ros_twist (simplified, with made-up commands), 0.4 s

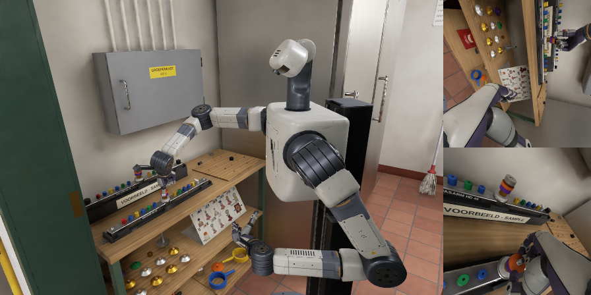R 550 -263 73, 0 0 -100, 12 -99 0, 18, tips 17 23 107, 17 69 108, 7 44 67, -10 41 59, -21 41 54. L 215 -46 53, -29 -92 26, -64 38 66, 96, tips 15 12 123, 21 -106 124, 4 -106 125, -13 -107 122, -28 -104 102. Base. Camera 330 808 662, -4 -94 -34, -100 6 -4

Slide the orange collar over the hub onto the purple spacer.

right_twist: {linear: {x: 0.000, y: 0.000, z: 0.000}, angular: {x: 0.00, y: 0.00, z: 0.00}}
right_gripper: {position: 0.024}
right_thumb: {thumb_x: 0.000, thumb_y: -0.018, thumb_z: 0.004}
right_index: {index_x: -0.002, index_y: 0.021, index_z: 0.003}
right_middle: {middle_x: 0.000, middle_y: 0.000, middle_z: 0.000}
right_ring: {ring_x: 0.000, ring_y: 0.000, ring_z: 0.000}
right_little: {little_x: 0.000, little_y: 0.000, little_z: 0.000}
left_twist: {linear: {x: 0.000, y: 0.000, z: 0.000}, angular: {x: 0.00, y: 0.00, z: 0.00}}
left_gripper: {position: 0.096}
left_thumb: {thumb_x: 0.000, thumb_y: 0.000, thumb_z: 0.000}
left_index: {index_x: 0.000, index_y: 0.000, index_z: 0.000}
left_middle: {middle_x: 0.000, middle_y: 0.000, middle_z: 0.000}
left_ring: {ring_x: 0.000, ring_y: 0.000, ring_z: 0.000}
left_little: {little_x: 0.000, little_y: 0.000, little_z: 0.000}
cmd_vel: {linear: {x: 0.000, y: 0.000}, angular: {z: 0.000}}
